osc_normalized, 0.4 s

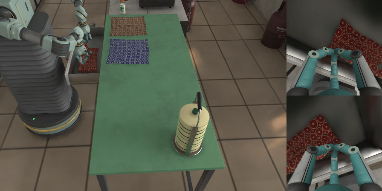R 417 -83 762, 0 -4 -100, -87 -49 2, 0, tips 0 -8 144, 4 2 143, -8 5 144. L 420 182 771, 0 4 -100, 86 -50 -2, 1, tips 0 9 144, 7 -5 143, -7 -5 144. Base. Camera 767 -1421 1847, 5 67 -74, 100 -7 1

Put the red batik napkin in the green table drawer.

[0.104, -0.002, -0.089, 0.000, 0.000, 0.000, 1.00, 0.000, 0.000, 0.000, 0.000, 0.000, 0.000, 0.000, 0.000, 0.000, 0.097, -0.002, -0.103, 0.000, 0.000, 0.000, 1.00, 0.000, 0.000, 0.000, 0.000, 0.000, 0.000, 0.000, 0.000, 0.000, 0.000, 0.000, 0.000]
